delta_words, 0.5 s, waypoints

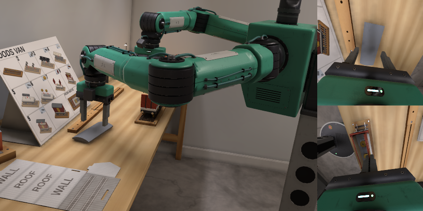R -14 315 1261, 0 100 0, -98 0 19, 2. L -177 412 1037, 0 100 0, 93 0 -36, 69. Base. Camera 463, 3 32 95, 100 -8 0

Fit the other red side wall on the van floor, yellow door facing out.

R left 1 down 6 close 1 B500500500
